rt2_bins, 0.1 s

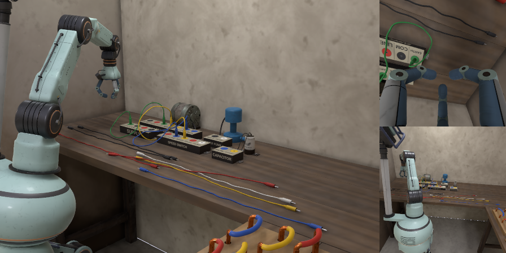R 486 287 153, 0 5 -100, 23 97 5, 28, tips 0 -22 132, 19 11 132, -19 11 133. Base. Camera -760 -1315 560, 72 64 -26, 66 -75 -1

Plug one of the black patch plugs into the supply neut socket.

0 121 144 121 129 126 153 205 128 128 128 128 128 128 128 128 128 128 128 128
